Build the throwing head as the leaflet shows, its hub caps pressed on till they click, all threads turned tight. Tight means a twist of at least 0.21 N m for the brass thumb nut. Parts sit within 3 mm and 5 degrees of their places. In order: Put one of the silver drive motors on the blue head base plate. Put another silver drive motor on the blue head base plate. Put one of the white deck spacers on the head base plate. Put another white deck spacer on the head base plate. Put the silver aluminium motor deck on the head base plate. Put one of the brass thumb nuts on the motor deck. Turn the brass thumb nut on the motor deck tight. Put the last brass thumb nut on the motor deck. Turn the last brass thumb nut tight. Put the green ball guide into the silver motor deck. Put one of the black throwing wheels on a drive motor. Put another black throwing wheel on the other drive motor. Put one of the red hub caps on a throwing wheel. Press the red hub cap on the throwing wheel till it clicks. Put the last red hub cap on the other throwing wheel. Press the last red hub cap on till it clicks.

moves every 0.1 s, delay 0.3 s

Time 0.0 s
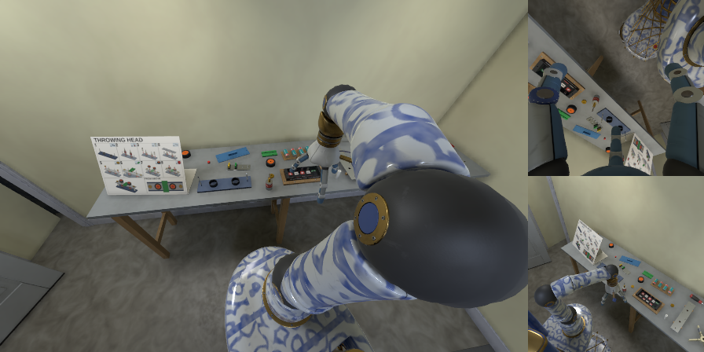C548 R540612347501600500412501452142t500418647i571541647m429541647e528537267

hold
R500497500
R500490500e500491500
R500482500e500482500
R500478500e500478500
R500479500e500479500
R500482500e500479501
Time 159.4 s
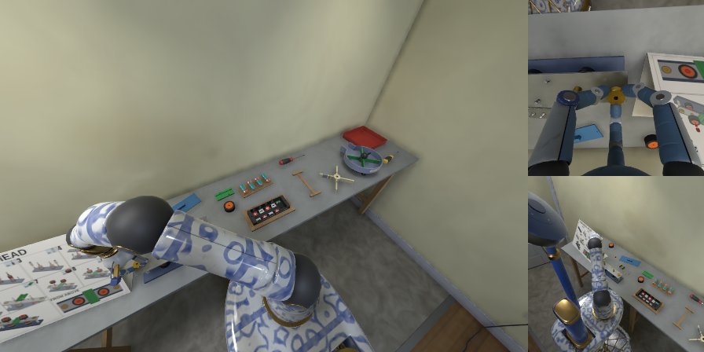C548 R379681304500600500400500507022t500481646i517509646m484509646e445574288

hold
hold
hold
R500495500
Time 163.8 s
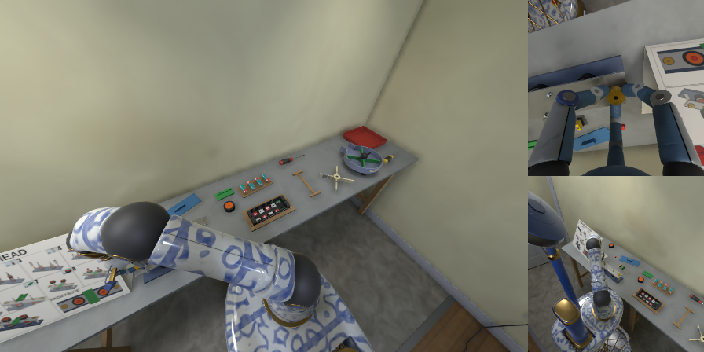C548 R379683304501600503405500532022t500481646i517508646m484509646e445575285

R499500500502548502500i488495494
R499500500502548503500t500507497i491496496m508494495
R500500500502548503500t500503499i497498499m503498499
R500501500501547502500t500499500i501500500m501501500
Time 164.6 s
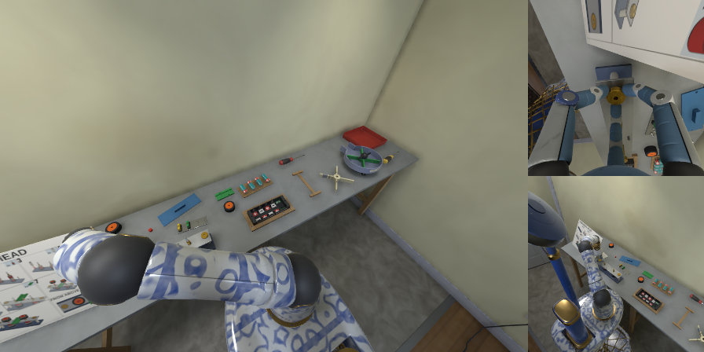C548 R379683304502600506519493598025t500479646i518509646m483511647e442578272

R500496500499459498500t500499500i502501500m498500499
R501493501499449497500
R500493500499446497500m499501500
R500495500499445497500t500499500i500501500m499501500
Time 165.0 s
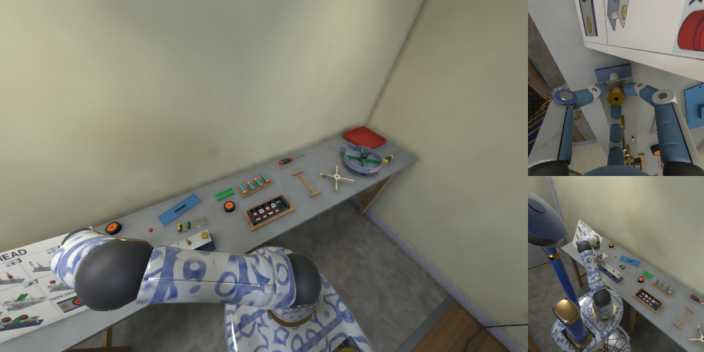C548 R379683303502600507511493599030t500476646i520510646m480511647e442578271

R500496500499445496500i500502500
R501497501499445496500
R500497501499445497500t500499500
R500498500499445497500
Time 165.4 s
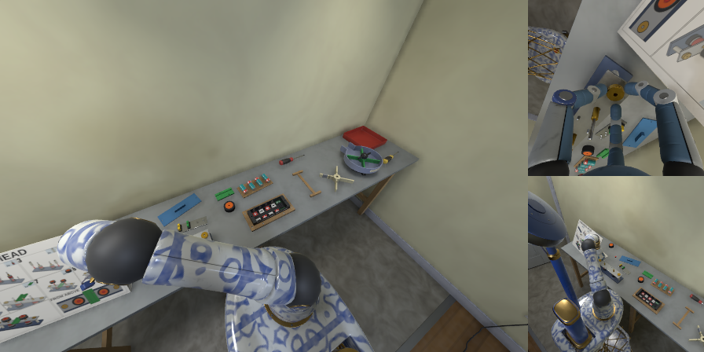C548 R379680303501600507443495582031t500477646i521510646m479512646e444575277

R501499500499446496500
R500500500499446496500e501500511
R500500501499445497500
R500501500499445497500
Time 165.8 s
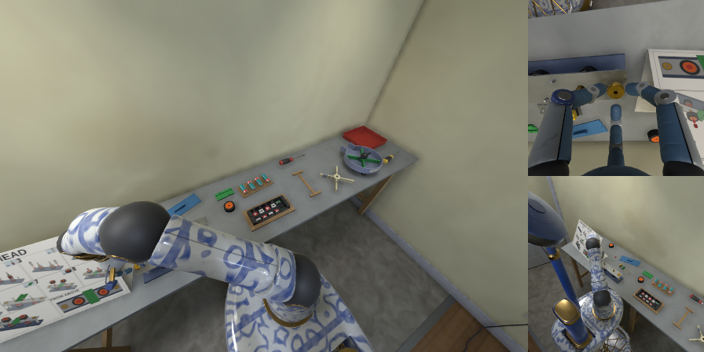C548 R379679304502600507400502502033t500475646i521512646m479512646e445573284

R501502500499445497500
R500502500499446497500
R500502500499445496500
R500503500500445496500
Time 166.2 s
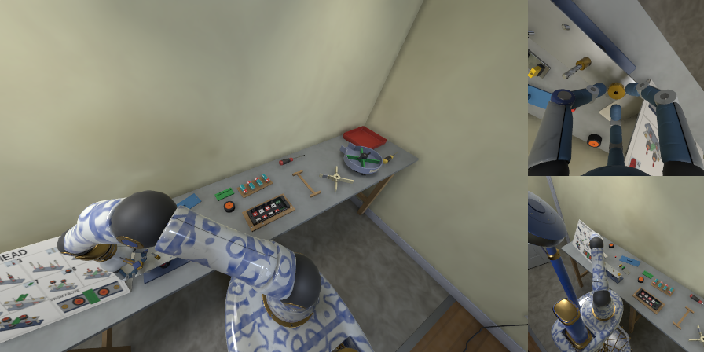C548 R379680304502600507432506427033t500475646i521512646m479512646e446573290

R501506500499445497500
R501507500499447497500t500502500i498499500m502499500
R500504501499455497500t500504500i496498500m504498500
R500501500499466498500
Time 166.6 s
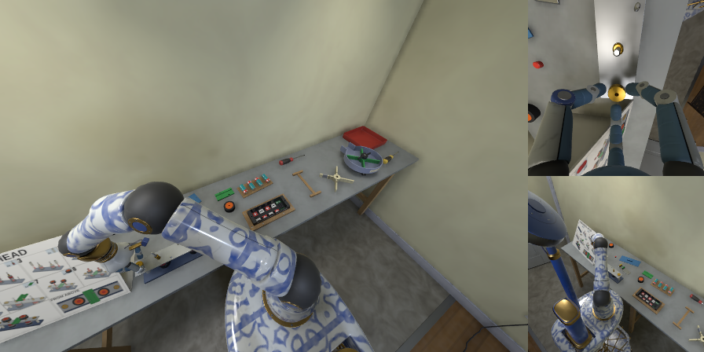C548 R379681303502600507509507401033t500475646i521512646m479512646e447575297

R500500500500481499500t500501500i499500500m501499500
R500500500500494500500t500504499i495497498m506497498
R500500500t500508497i489494495m511494495
R500500500500500500500t500510496i486492493m514492493
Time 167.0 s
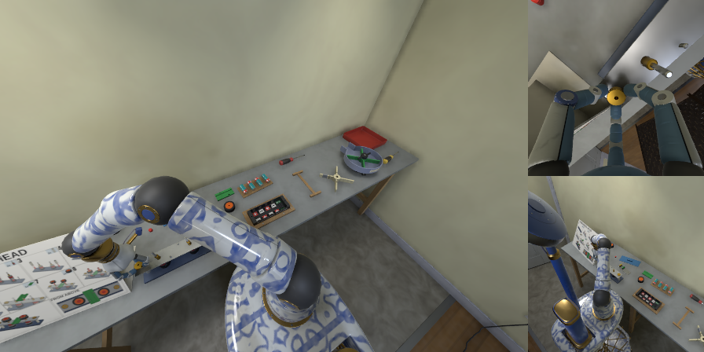C548 R379683304502600507565504424027t500479646i518511646m481511646e447577302

R500499500500502500500t500509496
R500499500500514501500
R500499501501528502500
R500499500501541503500
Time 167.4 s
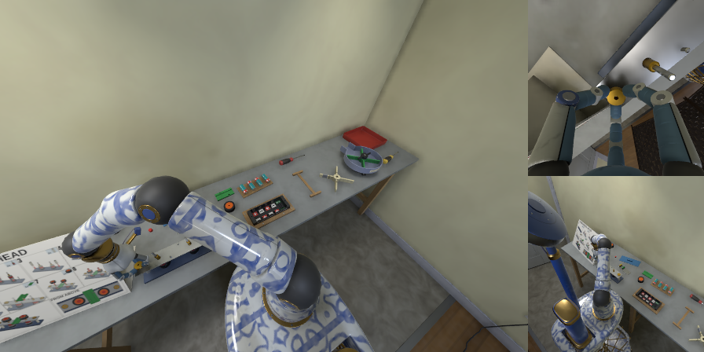C548 R379683303502600507566504425022t500481646i517509646m483510646e447578303

R500499500501551503500
R500499500501555503500e497497482
R500499500501556504500
R500499500501555504500
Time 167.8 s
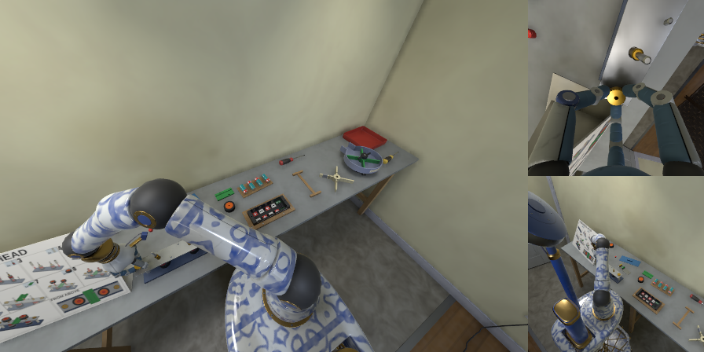C548 R379683303502600507524506403022t500481645i517509646m483510646e447577300

R500499500501554503500
R500499500501555503500
R500499500501554504500
R500499500501555504500
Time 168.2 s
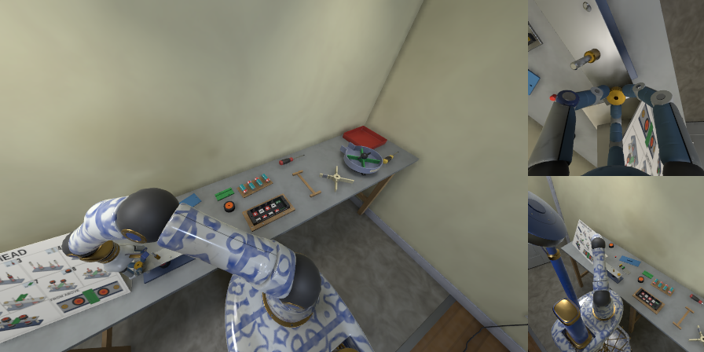C548 R379683303502600507443507418022t500481646i517509645m483510646e446575293

R500500500501554503500
R500500500501555503500i487495494
R500499500502555503500
R500500500502555504500e497503480
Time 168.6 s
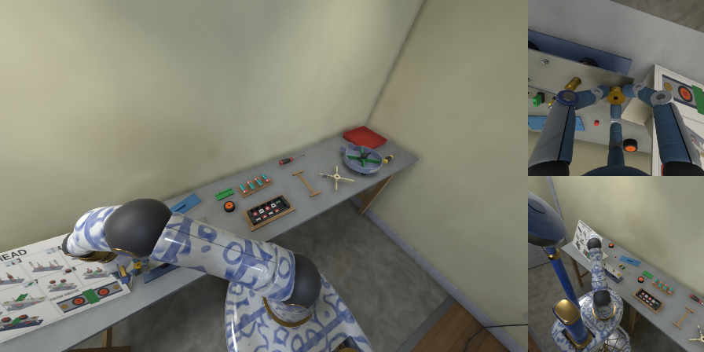C548 R379683304502600506401503487022t500481646i517509645m483509646e445575287

R500500500501555504500
R500499500501555504500
R500500500501555503500t500506497i491495496m510494495
R500500500501555503500t500502499i497498499m504498498
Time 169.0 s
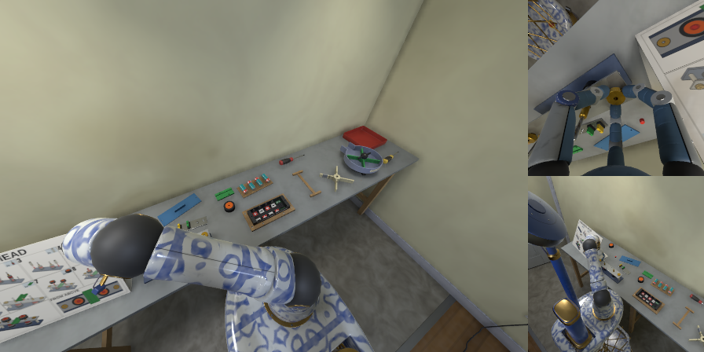C548 R379683304502600507418498557022t500481645i516509645m483509646e443576279

R500500500501554503500t500499500i501500500m499500500
R500500500501546503500t500499500i501501500m499501500
R500500500501532502500t500498500i501501499m499501499
R500500500501505500500t500498500i501501499m499500499
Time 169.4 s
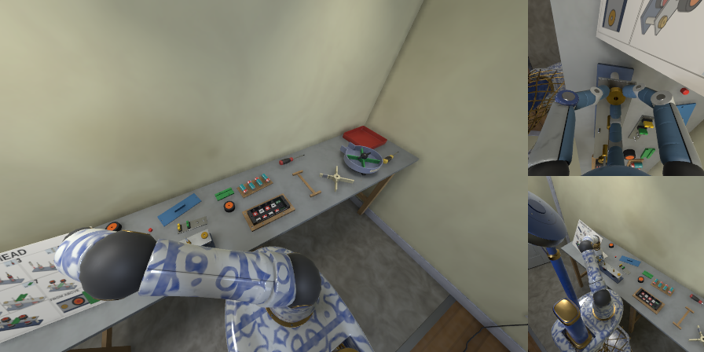C548 R379683304502600506487494599023t500481645i517510646m482509646e442577273

R500499500500479499500i501501500m499500500
R500496500499460498500m499500500
R501493501499449497500e504492510
R500493501500445497500t500499500i501501500m499501500
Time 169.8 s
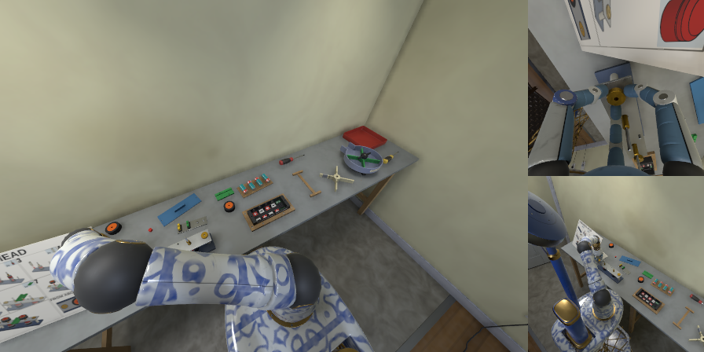C548 R379683304502600507526493596028t500478645i519511645m480511646e442579270

R500495500500445496500t500498501i502501501
R500496500499445496500t500498501
R500497500499445496500t500498501
R501498500499445496500
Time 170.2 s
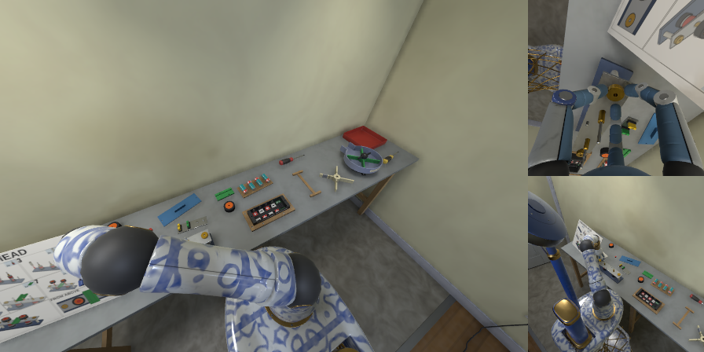C548 R379681304502600507452494588030t500477645i519512645m479511646e443576275

R500498500499445496500i501500500
R500499501499446497500
R500500500499446497500
R501500500499445496500
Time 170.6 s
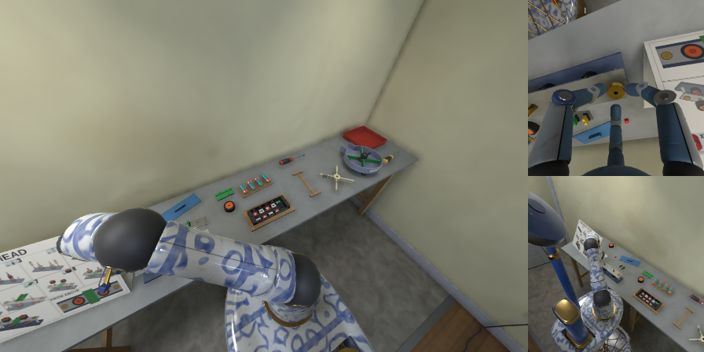C548 R379680304502600507403501522033t500475646i521512646m479512646e445574281

R501500500499445496500
R500501500499446496500
R500502500499446496500
R500503500499446496500
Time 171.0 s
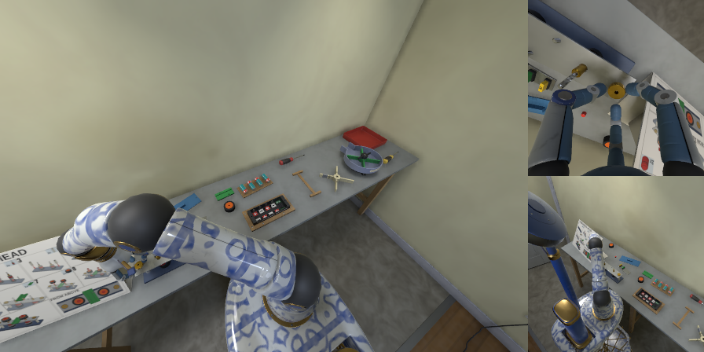C548 R379679304502600507418506443033t500475647i522512646m479512646e446573288

R500504500499446496500e501504512
R501506501499445497500e500505512
R501507501499446497500t500503500i498499500m502499500e500506513
R500504500499454497500t500505500i496498500m503498500
